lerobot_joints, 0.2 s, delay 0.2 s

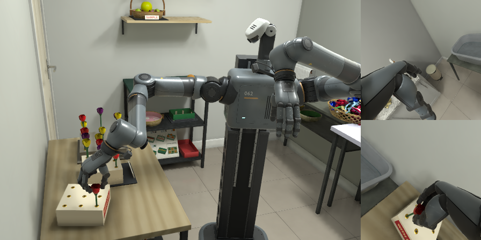R joints 2 94 -18 97 54 -69 84, 495 -642 156, -5 -2 -100, 41 -91 0, 28, tips 17 22 124, 25 65 124, 6 67 124, -14 43 56. L joints 103 42 -57 87 -107 98 -115, 526 -53 430, 0 0 -100, -100 0 0, 96, tips 17 13 122, 29 -106 123, 6 -107 125, -18 -107 121. Torso joints 673. Base. Camera 1461 -362 828, -92 1 -39, -1 100 4
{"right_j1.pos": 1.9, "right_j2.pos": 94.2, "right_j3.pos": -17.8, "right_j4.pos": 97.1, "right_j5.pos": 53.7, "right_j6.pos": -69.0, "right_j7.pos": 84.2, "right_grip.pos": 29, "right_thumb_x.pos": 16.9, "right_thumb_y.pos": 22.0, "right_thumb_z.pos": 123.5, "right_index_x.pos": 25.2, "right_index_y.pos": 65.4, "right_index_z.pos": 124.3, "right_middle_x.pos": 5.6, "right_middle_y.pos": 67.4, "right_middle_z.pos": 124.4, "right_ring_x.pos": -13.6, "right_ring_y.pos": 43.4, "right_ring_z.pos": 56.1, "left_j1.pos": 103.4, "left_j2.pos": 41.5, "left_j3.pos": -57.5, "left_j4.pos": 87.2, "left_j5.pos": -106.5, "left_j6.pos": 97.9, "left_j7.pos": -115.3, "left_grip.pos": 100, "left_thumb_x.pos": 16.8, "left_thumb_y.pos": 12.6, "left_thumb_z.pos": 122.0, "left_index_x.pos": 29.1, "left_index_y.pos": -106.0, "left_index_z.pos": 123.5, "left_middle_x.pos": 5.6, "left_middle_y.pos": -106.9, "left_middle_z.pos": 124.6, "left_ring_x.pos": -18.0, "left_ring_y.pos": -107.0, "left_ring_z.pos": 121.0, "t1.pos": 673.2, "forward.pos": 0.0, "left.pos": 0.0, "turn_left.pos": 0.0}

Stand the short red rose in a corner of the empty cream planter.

{"right_j1.pos": 2.0, "right_j2.pos": 93.0, "right_j3.pos": -18.6, "right_j4.pos": 96.7, "right_j5.pos": 52.3, "right_j6.pos": -68.4, "right_j7.pos": 84.7, "right_grip.pos": 13, "right_thumb_x.pos": 17.6, "right_thumb_y.pos": 33.0, "right_thumb_z.pos": 121.6, "right_index_x.pos": 25.2, "right_index_y.pos": 60.4, "right_index_z.pos": 122.8, "right_middle_x.pos": 5.6, "right_middle_y.pos": 63.4, "right_middle_z.pos": 122.7, "right_ring_x.pos": -13.4, "right_ring_y.pos": 43.4, "right_ring_z.pos": 56.0, "left_j1.pos": 103.4, "left_j2.pos": 41.5, "left_j3.pos": -57.5, "left_j4.pos": 87.2, "left_j5.pos": -106.5, "left_j6.pos": 97.9, "left_j7.pos": -115.3, "left_grip.pos": 100, "left_thumb_x.pos": 16.8, "left_thumb_y.pos": 12.6, "left_thumb_z.pos": 122.0, "left_index_x.pos": 29.1, "left_index_y.pos": -106.0, "left_index_z.pos": 123.5, "left_middle_x.pos": 5.6, "left_middle_y.pos": -106.9, "left_middle_z.pos": 124.6, "left_ring_x.pos": -18.0, "left_ring_y.pos": -107.0, "left_ring_z.pos": 121.0, "t1.pos": 673.2, "forward.pos": 0.0, "left.pos": 0.0, "turn_left.pos": 0.0}
